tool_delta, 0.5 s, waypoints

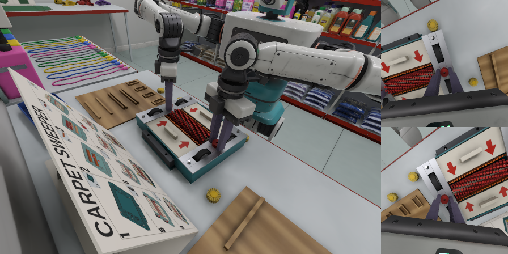R -51 363 550, 0 100 0, 7 0 -100, 25. L 109 362 363, 0 100 0, 51 0 -86, 26. Base. Camera 428, 5 65 76, 100 -8 0

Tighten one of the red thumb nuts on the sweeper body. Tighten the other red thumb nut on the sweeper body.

R501501500500500604475 L500500500500500624474
